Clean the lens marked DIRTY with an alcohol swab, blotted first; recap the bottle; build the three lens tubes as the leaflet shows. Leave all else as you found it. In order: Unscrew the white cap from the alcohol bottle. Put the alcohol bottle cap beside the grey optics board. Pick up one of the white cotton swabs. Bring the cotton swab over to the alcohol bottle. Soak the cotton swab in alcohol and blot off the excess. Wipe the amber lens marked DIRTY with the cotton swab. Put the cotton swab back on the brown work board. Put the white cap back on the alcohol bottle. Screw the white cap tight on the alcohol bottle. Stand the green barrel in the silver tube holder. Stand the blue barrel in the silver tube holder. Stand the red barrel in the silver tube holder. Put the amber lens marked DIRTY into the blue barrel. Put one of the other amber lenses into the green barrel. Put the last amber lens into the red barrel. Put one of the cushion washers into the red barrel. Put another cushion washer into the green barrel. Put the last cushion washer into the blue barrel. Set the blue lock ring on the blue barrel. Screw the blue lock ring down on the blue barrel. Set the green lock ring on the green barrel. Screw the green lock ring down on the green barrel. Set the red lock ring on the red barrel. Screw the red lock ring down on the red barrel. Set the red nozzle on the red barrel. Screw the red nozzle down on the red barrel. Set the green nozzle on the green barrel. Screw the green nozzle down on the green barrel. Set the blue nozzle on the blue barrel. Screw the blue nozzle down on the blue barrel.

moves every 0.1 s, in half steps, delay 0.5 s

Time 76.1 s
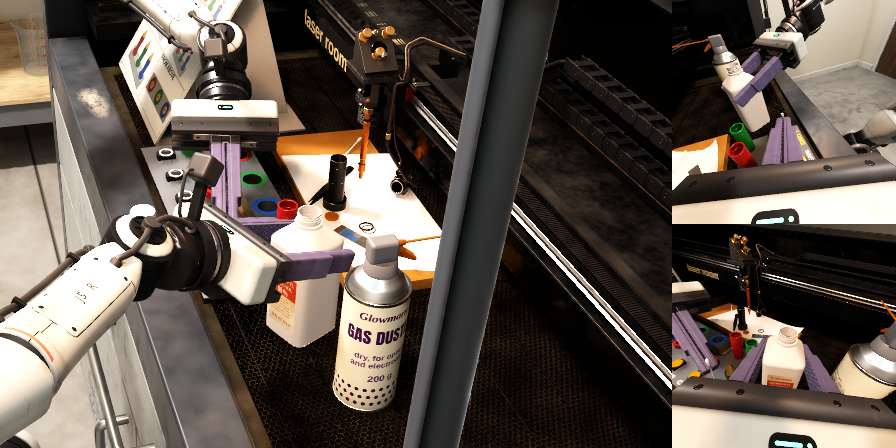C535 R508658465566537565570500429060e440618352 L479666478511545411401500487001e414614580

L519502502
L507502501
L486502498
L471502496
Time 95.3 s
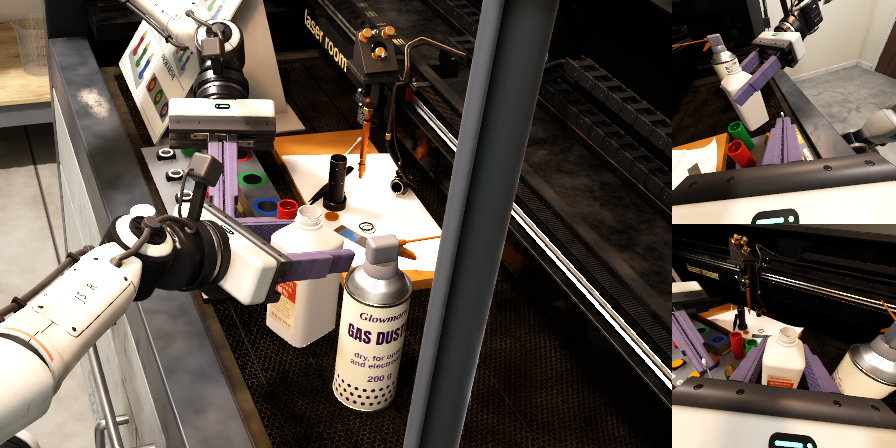C535 R508658465566537565570500429060e440618352 L479666479511545411401500487001e412614581

L512502501
L504502500
L496502500
L491502500
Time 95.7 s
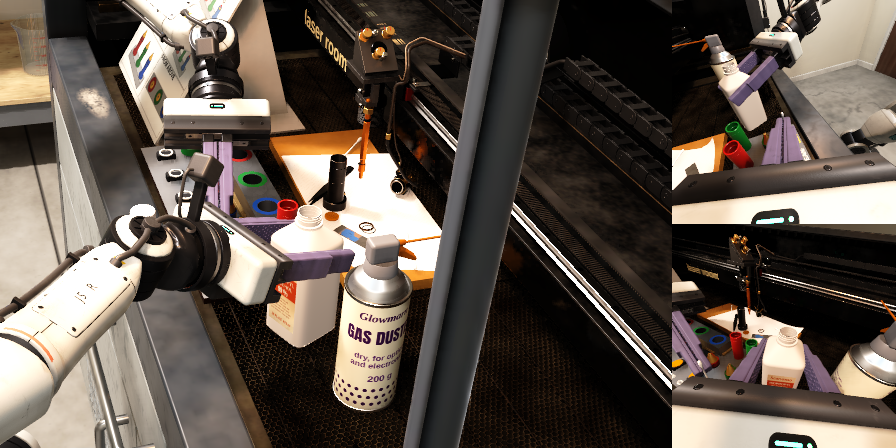C535 R508658465566537565570500429060e440618352 L477666479511545411401500487001e411614581

L490502498
L497502499
L504502500
L512502501
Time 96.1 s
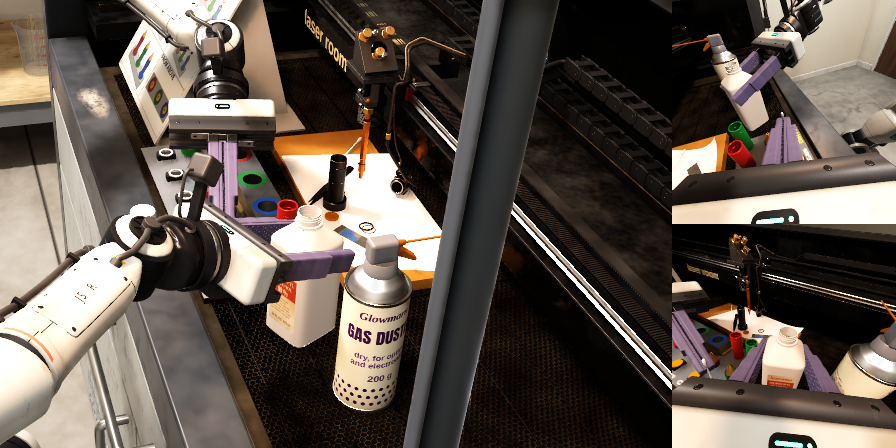C535 R508658465566537565570500429060e440618352 L479666479511545411401500487001e413614581

L512502501
L504502500
L496502500
L490502498
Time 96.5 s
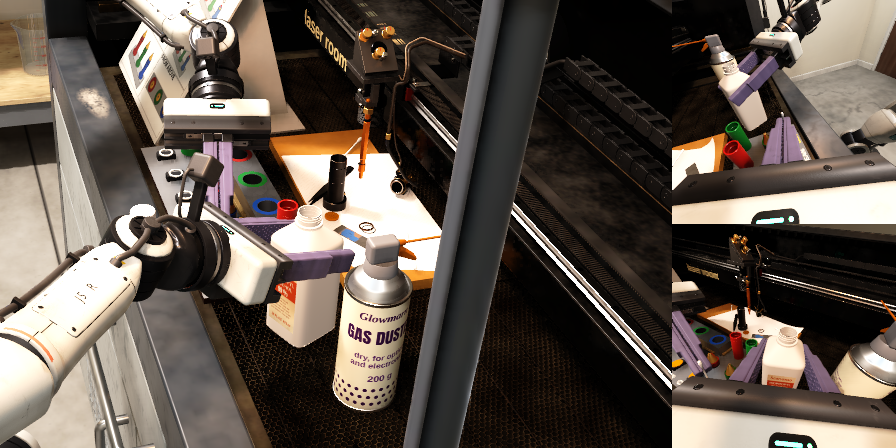C535 R508658465566537565570500429060e440618352 L477666479511545411401500487001e411614581

L490502498
L497502499
L504502500
hold
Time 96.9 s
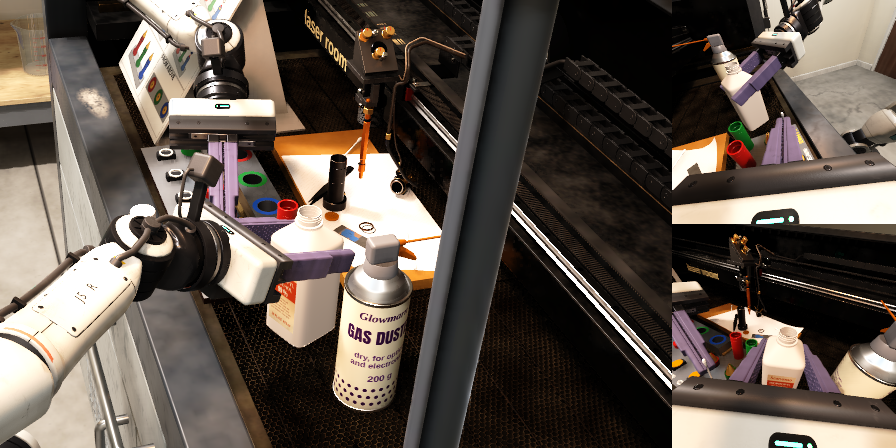C535 R508658465566537565570500429060e440618352 L479666479511545411401500487001e413614581

hold
hold
L502496499
L502488499
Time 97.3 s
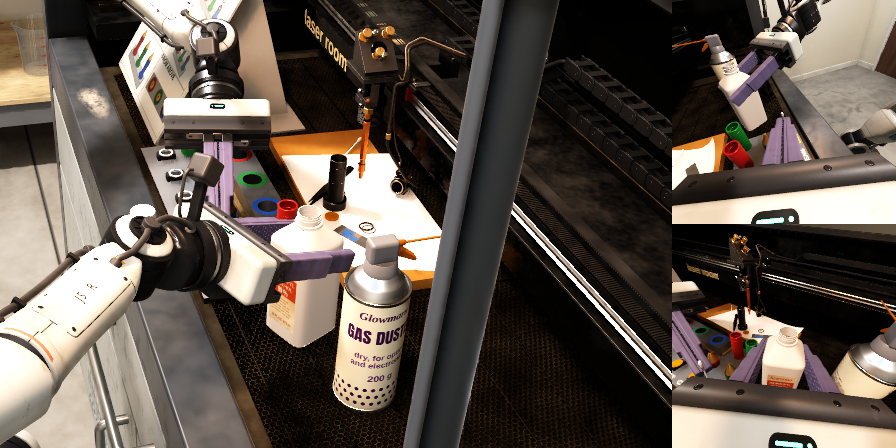C535 R508658465566537565570500429060e440618352 L477666479512545411401500487001e411614581

L502474499
L500470500
L500480500
hold
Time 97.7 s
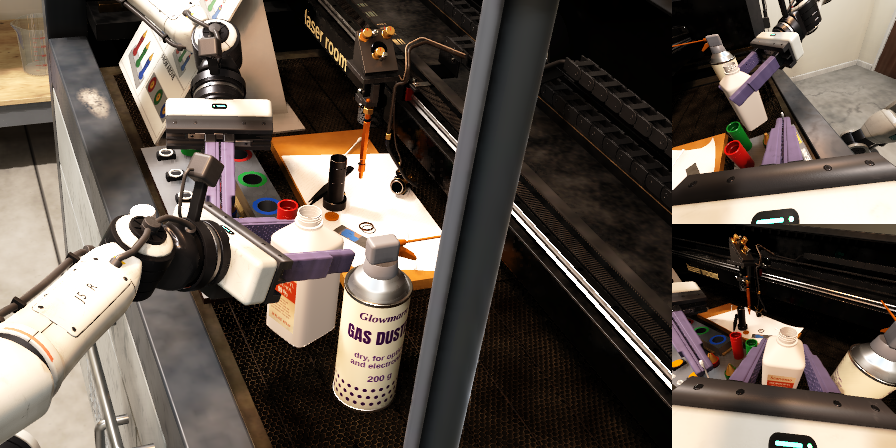C535 R508658465566537565570500429060e440618352 L478666479511545411401500487001e412614581

hold
hold
L507496510505504491500
L512492521513508480500
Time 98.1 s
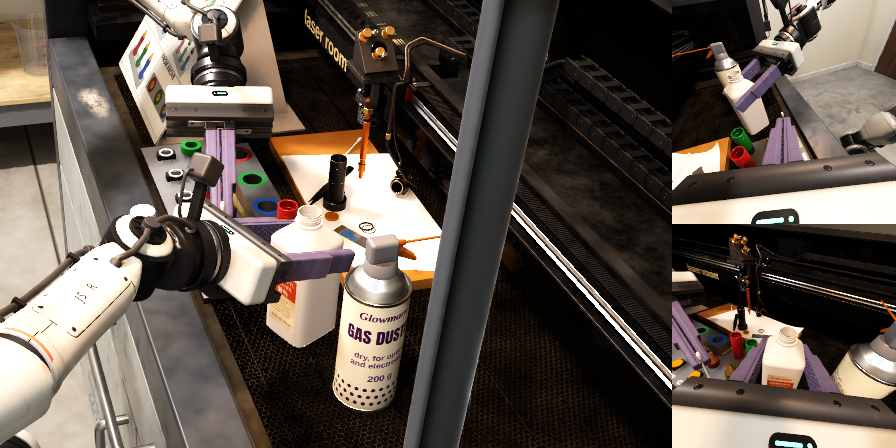C535 R508658465566537565570500429060e440618352 L478661479511545412401500487001e411613581

L516488532523514469500
L518488542529520459500
L518494547533524455500
L517498548536528456500e497478504
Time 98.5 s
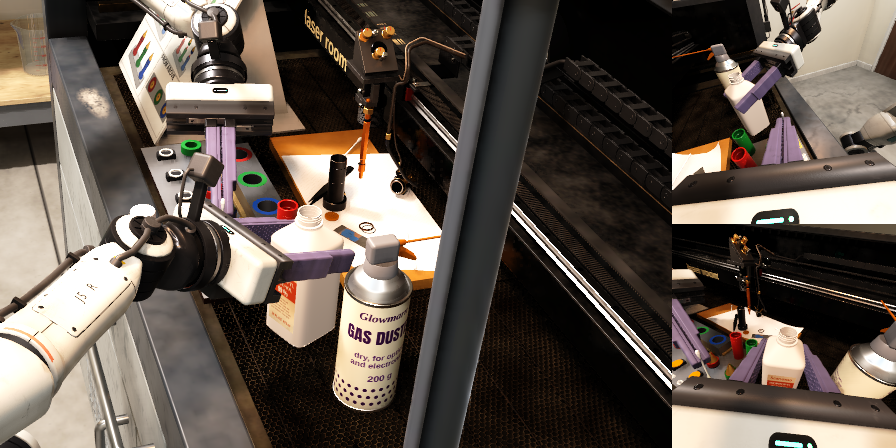C535 R508658465566537565570500429060e440618352 L478661479511545412401501488001e411612581

L516502546539530457500e500478500
L516506546539532457500
L513508545538536459500
L514510547538538464500
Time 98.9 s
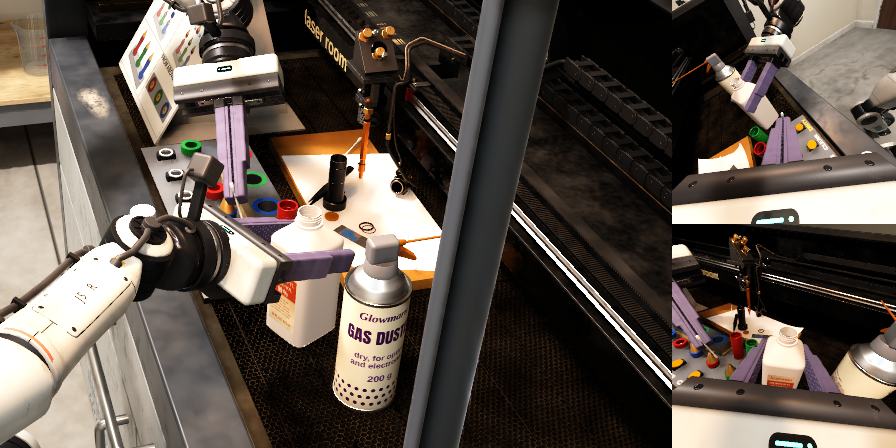C535 R508658465566537565570500429060e440618352 L482659487515557419404528502001e410610582

L514514547539538465500
L512514548540540467500
L512516548541542471500
L513520549540542474500
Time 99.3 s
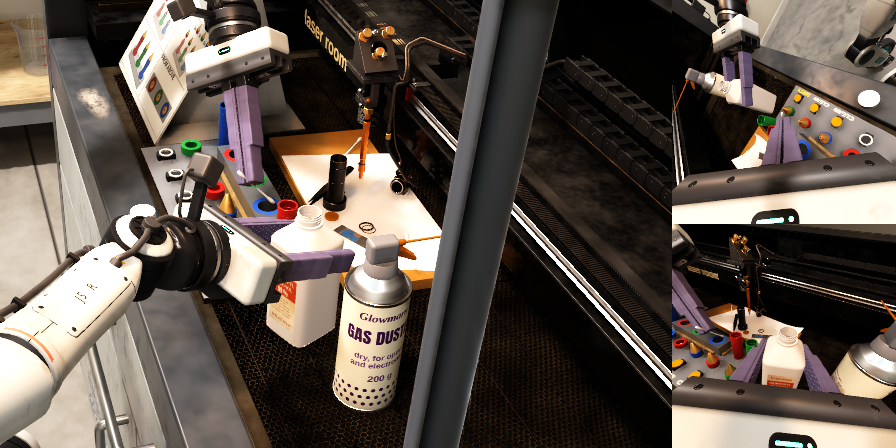C535 R508658465566537565570500429060e440618352 L485660497519572434423553535001e410606583

L514522551541544475500
L513524554540544478500
L516524556542546482500
L518526560541548484500e511492495
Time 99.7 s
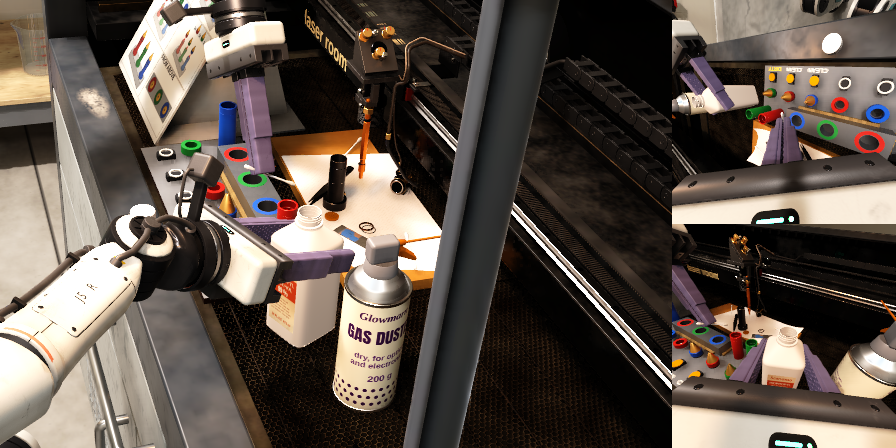C535 R508658465566537565570500429060e440618352 L488662508522584450454554571001e410604582

L518528565541548489500e511494495
L521528570540544491500e509498496
L524526573529532495500e502502499
L524518568514518497500e498504501
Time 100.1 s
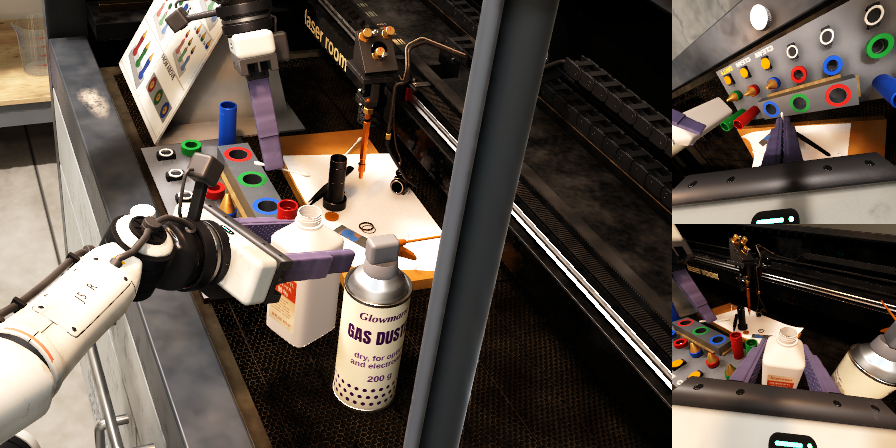C535 R508658465566537565570500429060e440618352 L491666518524591467486537592001e412604581

L517508554506506499500e498504501
L512500534e498500501
L509496518
L505498511
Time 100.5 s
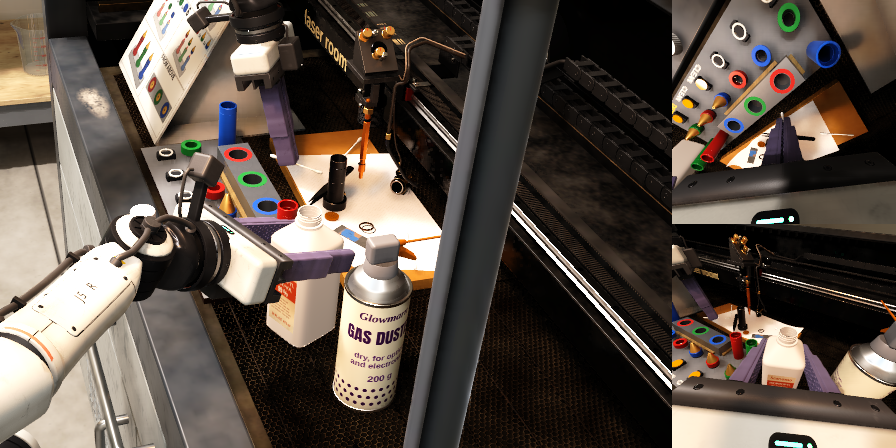C535 R508658465566537565570500429060e440618352 L497673534526596489526504596001e415603580

L503504505
L501510502
L500510500
L499510498
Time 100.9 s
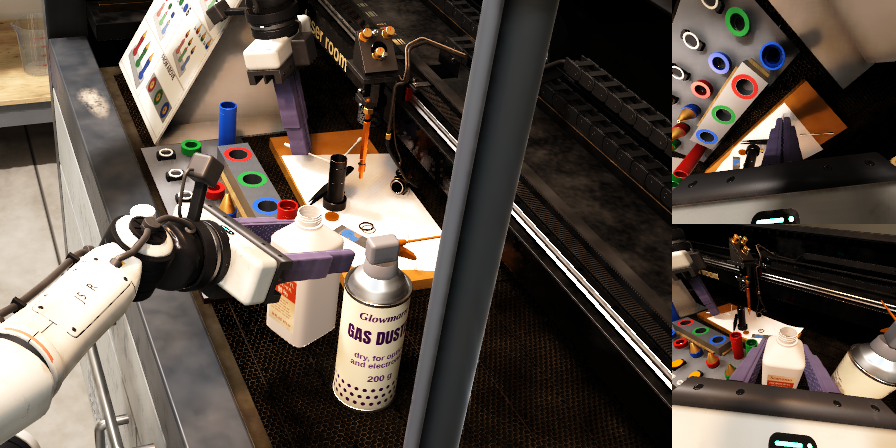C535 R508658465566537565570500429060e440618352 L500675544526596492531500595001e415603580

L499508498
L500506500
L500504500
L500504500
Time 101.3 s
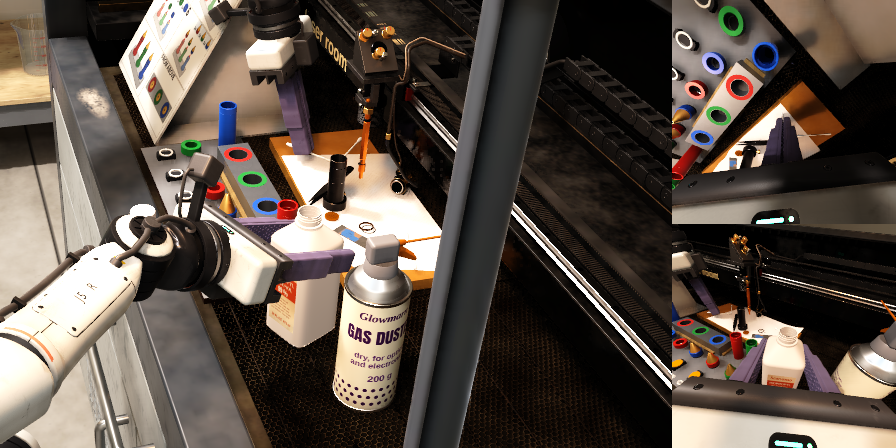C535 R508658465566537565570500429060e440618352 L501676545526596492531500595001e415603580

hold
hold
hold
hold
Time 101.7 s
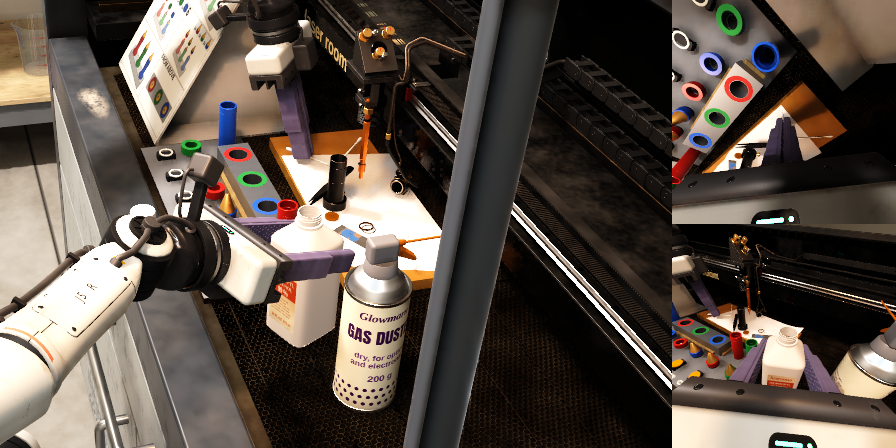C535 R508658465566537565570500429060e440618352 L501677545526596492531500595001e415604580

hold
L500502500500500500510
L500502500500500500509
hold
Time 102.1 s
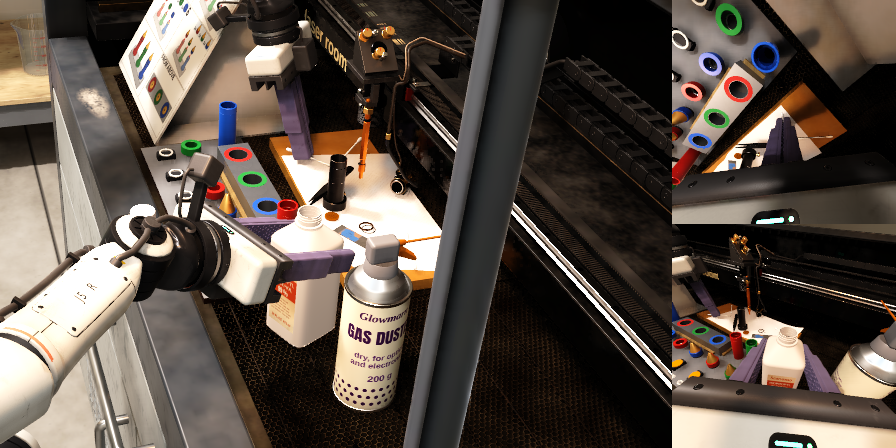C535 R508658465566537565570500429060e440618352 L501677545526596492531500595001e415604580

hold
hold
hold
hold
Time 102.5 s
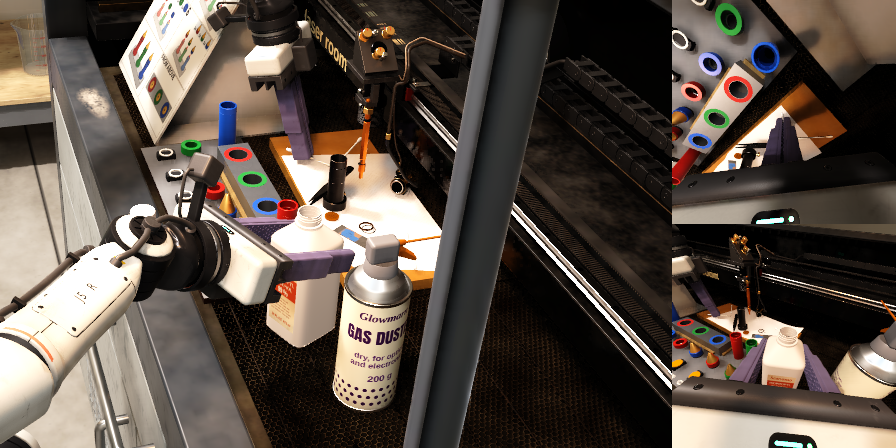C535 R508658465566537565570500429060e440618352 L501677545527596492531500595001e414604580

hold
L500500500
hold
L500496500
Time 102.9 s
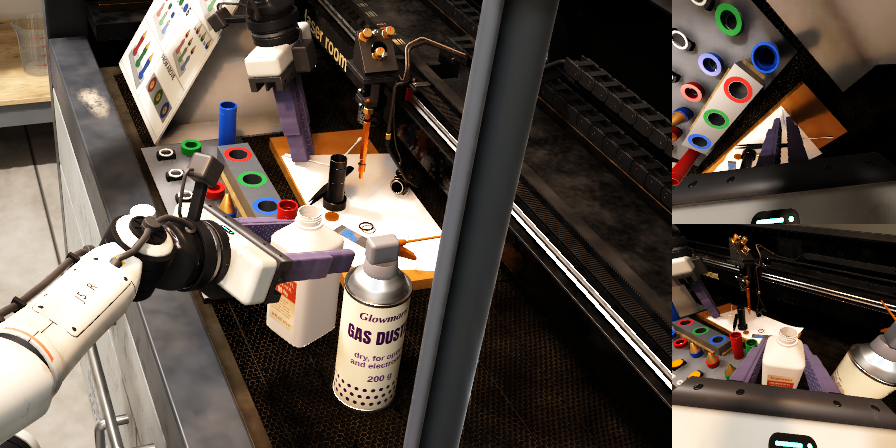C535 R508658465566537565570500429060e440618352 L501678545526596492531500595010e414604580

L500494500
L500490500
L503488501500498500500
L509492505499492503500
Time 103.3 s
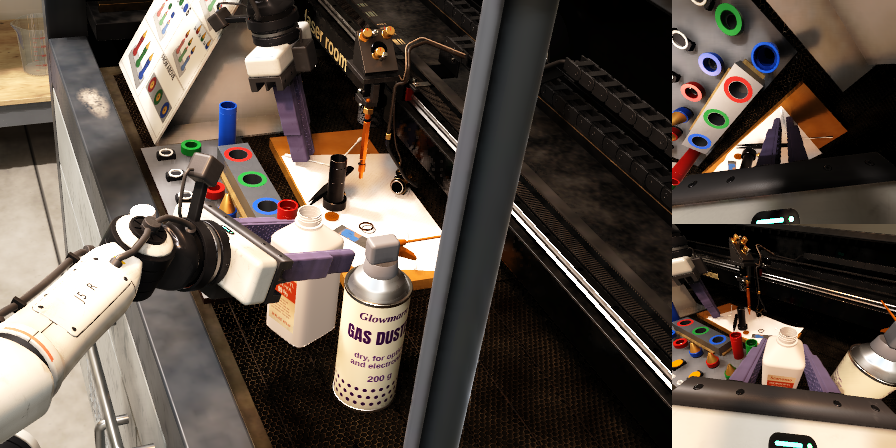C535 R508658465566537565570500429060e440618352 L501678545526596492531500595010e414604580

L514496506495484504503
L517496503493470508500
L513492496492452511508
L500490482490436516500
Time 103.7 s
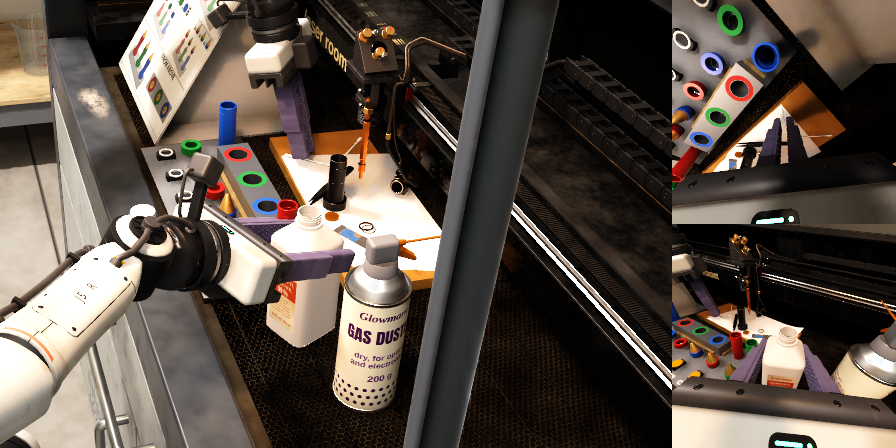C535 R508658465566537565570500429060e440618352 L501676545526596492530500595010e414604580

L486488471489426519506e527486482
L474488460491422518500e518484487
L463488451493420517507e513486489
L453488445494420516500e511488490
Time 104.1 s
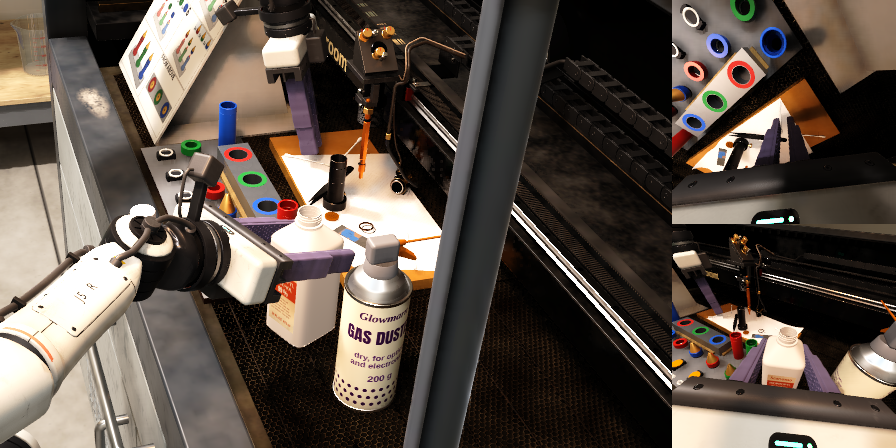C535 R508658465566537565570500429060e440618352 L504675545523597493513505599018e418603578

L444486440497420517508e511488490
L433486431499420516500e511486490
L423486424500426513507e509486491
L414490424501448511500e503488496
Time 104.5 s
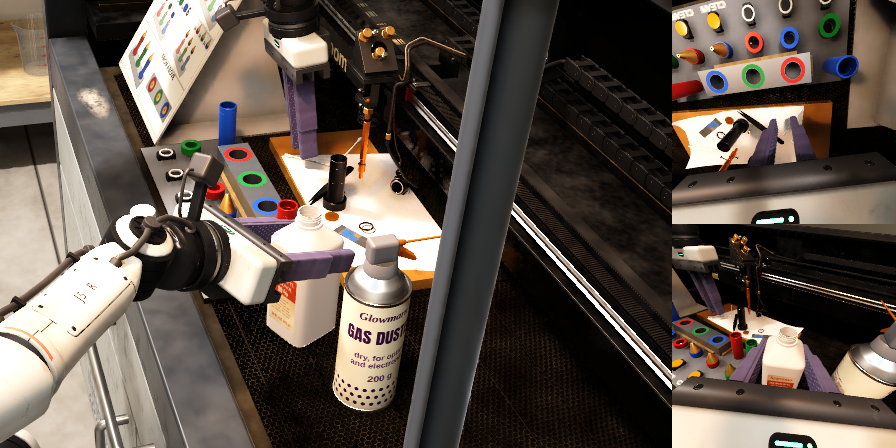C535 R508658465566537565570500429060e440618352 L500672538514599496457510590031e423601575

L408494425501472506500e501490497
L401500430e496494502
L401508439499498503500e496496502
L414516455
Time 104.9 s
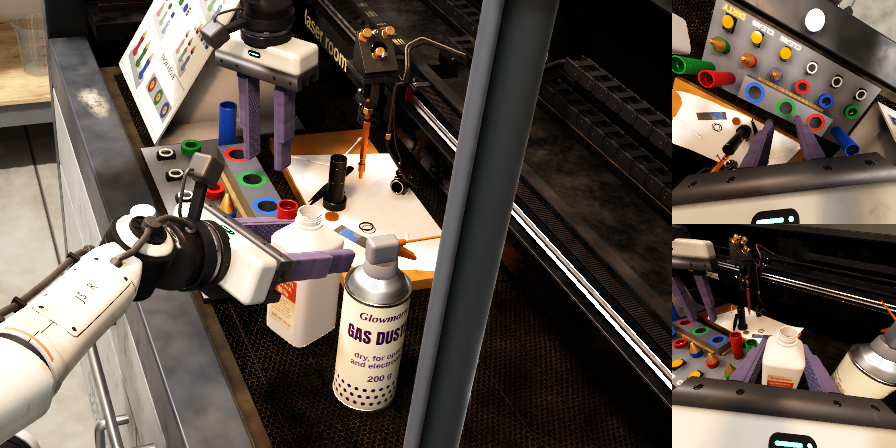C535 R508658465566537565570500429060e440618352 L486669524504600499413504549046e425598572

L430522470497500504503
L452520483
L474512493
L487506495
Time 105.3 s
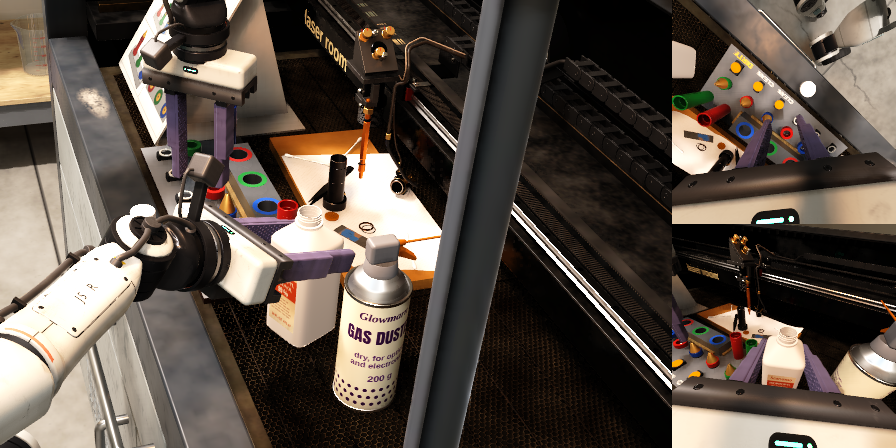C535 R508658465566537565570500429060e440618352 L465668509501600501405501532046e425596572

L492504497
L497502499500500500500
hold
hold
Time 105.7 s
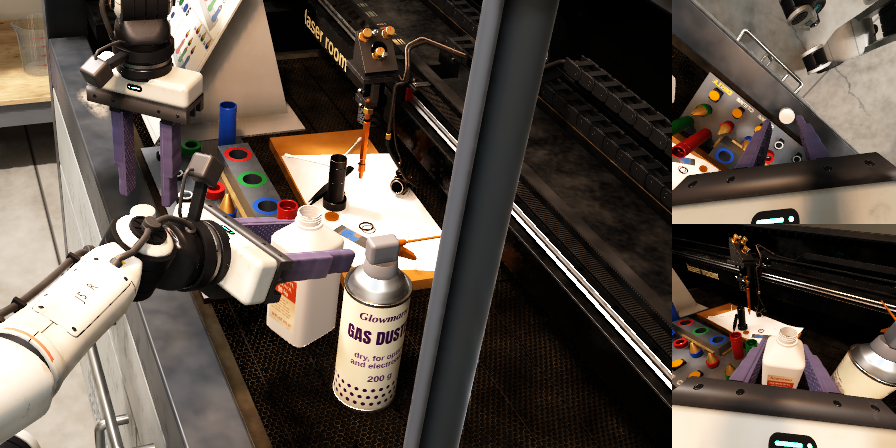C535 R508658465566537565570500429060e440618352 L452672504500600500405500532049e425597573

L500516500
L500530500
L500530500
L500522500
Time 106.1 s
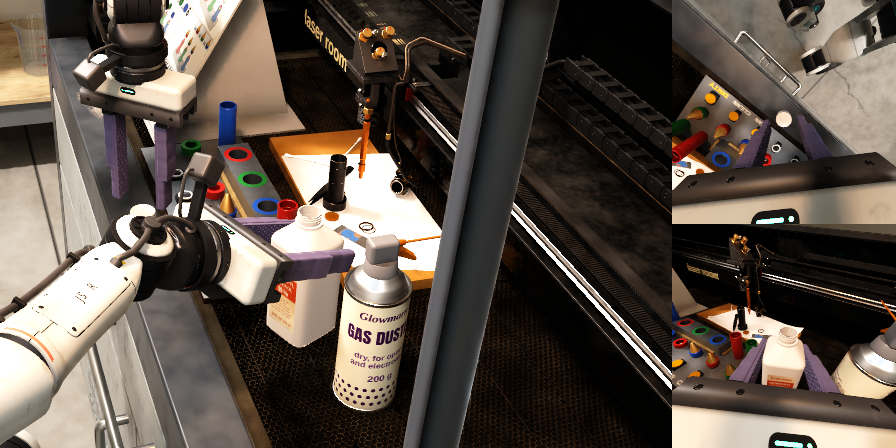C535 R508658465566537565570500429060e440618352 L451673503500600500405500532049e424597573

L500514500
L500508500
hold
hold
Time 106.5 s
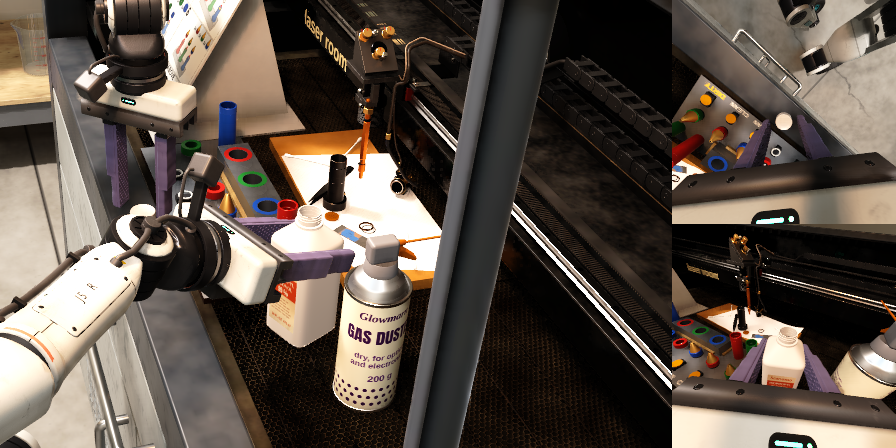C535 R508658465566537565570500429060e440618352 L451677503500600500405500532049e425598573

L500500500500500500471
hold
hold
hold
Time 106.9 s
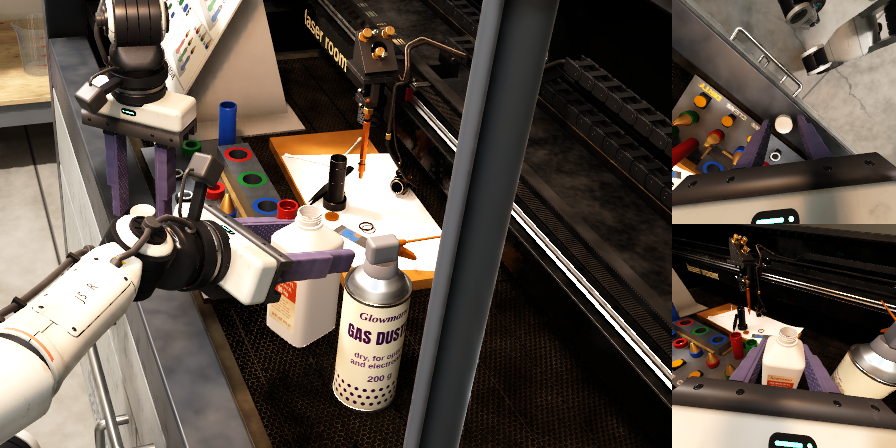C535 R508658465566537565570500429060e440618352 L451680503500600500405500532049e425600573

hold
hold
hold
hold
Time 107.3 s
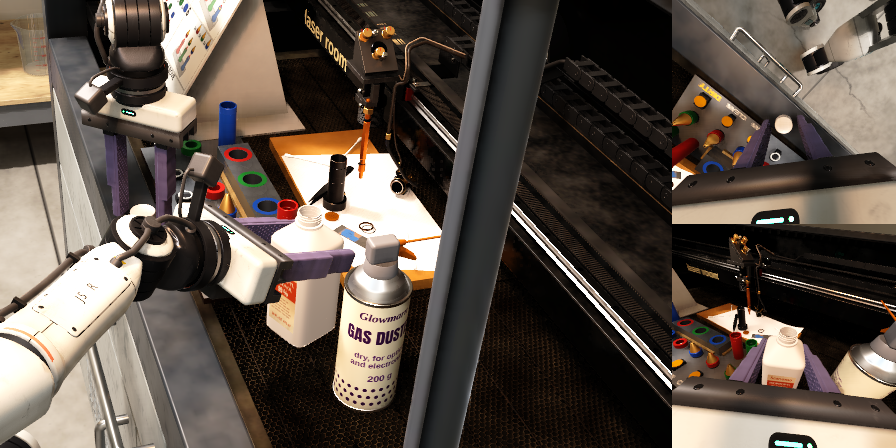C535 R508658465566537565570500429060e440618352 L451680503500600500405500532049e425600573

L500494500
L500488500
L500478500
L502468499
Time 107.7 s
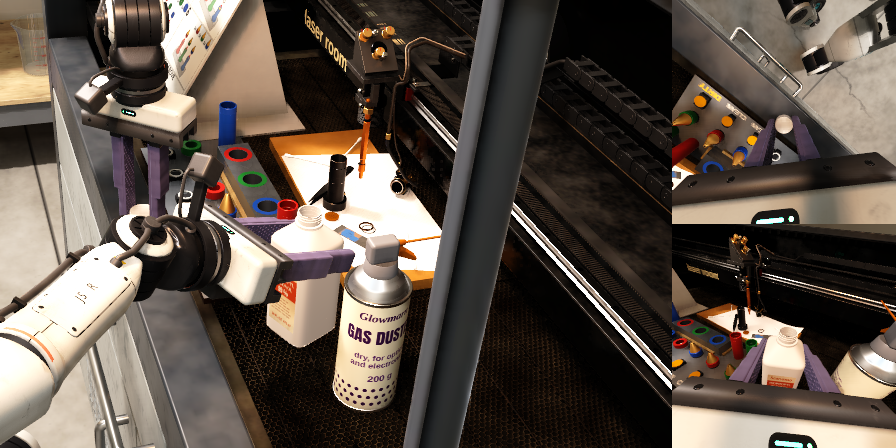C535 R508658465566537565570500429060e440618352 L451680503500600500405500532030e425600573

L507442496500498500500
L513418489500494500500e505460488
L530406474500492500500
L548406461501490502500
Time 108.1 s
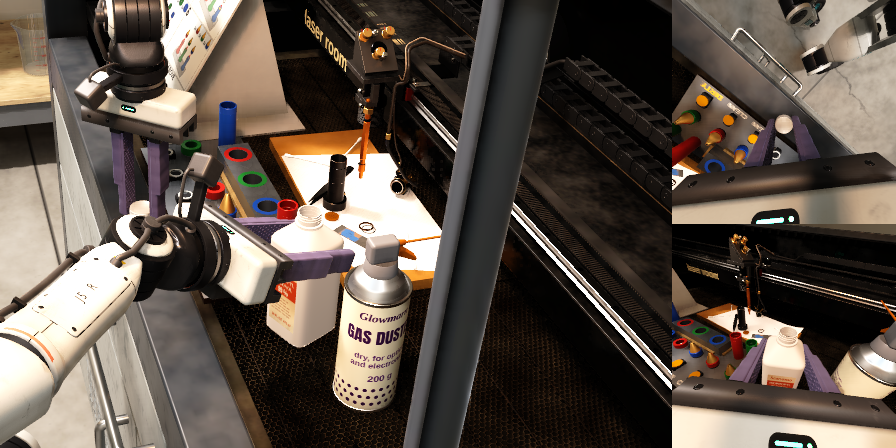C535 R508658465566537565570500429060e440618352 L451678503500600500405500532030e425600573

L564416449501486502500
L575430439500486500500
L583444433499486498500
L588456430499484498500
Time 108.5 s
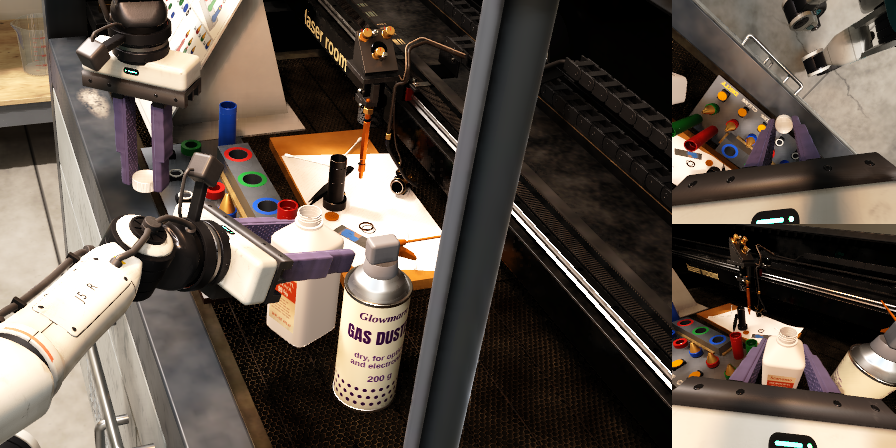C535 R508658465566537565570500429060e440618352 L453663502501600500404501529030e425594572

L591468427499484498500
L595476425501484497500
L595484425500484496500
L592492428500486496500
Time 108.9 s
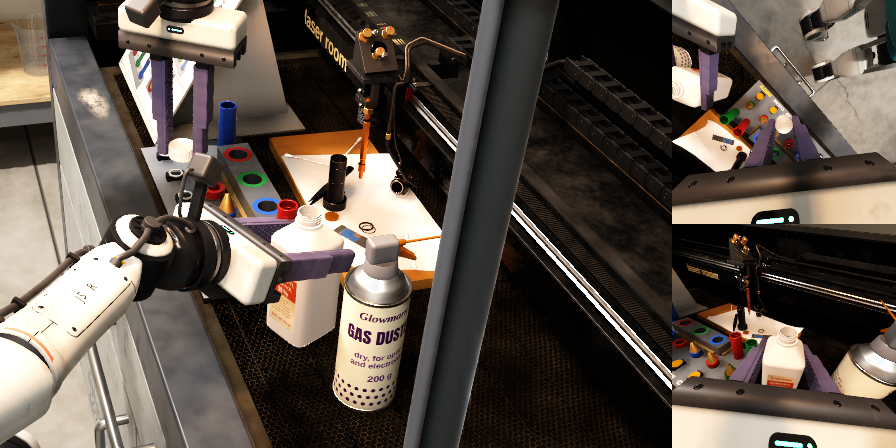C535 R508658465566537565570500429060e440618352 L467646489499600500402499520030e435585559

L575500443500488496500
L554506460498490496500
L533508477498492496500
L519508489
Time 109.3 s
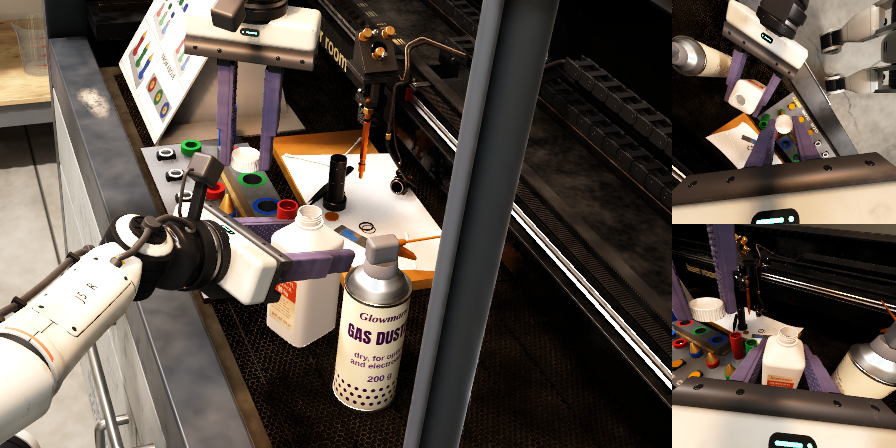C535 R508658465566537565570500429060e440618352 L487639473498600501400498508030e446581538

hold
hold
L501502502
hold
